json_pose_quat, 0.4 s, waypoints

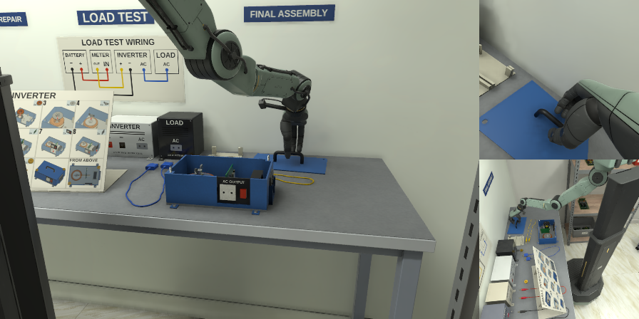R 618 468 44, 0 0 -100, 42 91 0, 35, tips 20 29 149, 27 83 150, 6 83 150, -16 84 145. Base. Camera 170 -611 381, 24 92 -30, 97 -25 0
{"arm": {"position": [0.618, 0.468, 0.044], "rotation": [0.001, -0.218, -0.976, 0.002], "gripper": 0.035, "thumb": [0.020, 0.029, 0.149], "index": [0.027, 0.083, 0.150], "middle": [0.006, 0.083, 0.150], "ring": [-0.016, 0.084, 0.145]}, "base": [0.000, 0.000, 0.000]}

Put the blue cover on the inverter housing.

{"arm": {"position": [0.618, 0.468, 0.043], "rotation": [0.000, -0.218, -0.976, 0.001], "gripper": 0.026, "thumb": [0.020, 0.034, 0.149], "index": [0.027, 0.078, 0.150], "middle": [0.006, 0.078, 0.150], "ring": [-0.016, 0.079, 0.145]}}
